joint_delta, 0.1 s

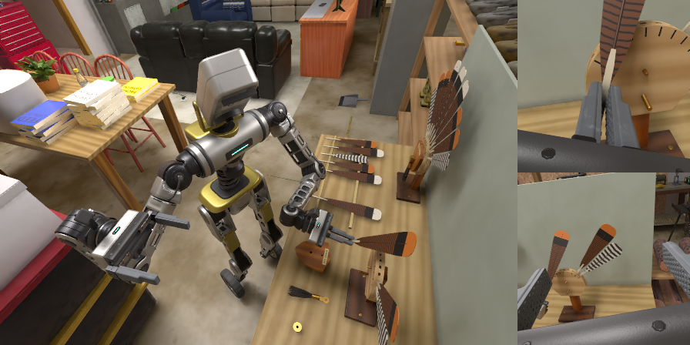R joints 25 54 47 121 -80 83 -10, 367 -360 588, 83 55 -7, 56 -82 11, 110. L joints 37 12 -66 102 -43 -95 -124, 526 79 259, 92 37 -15, 31 -89 -34, 6. Torso joints 469. Base. Camera 686 -357 1015, -57 42 -71, 67 73 -10

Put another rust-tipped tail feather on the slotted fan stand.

R500500500500500500499500 L559460474400455551514494 B500500500
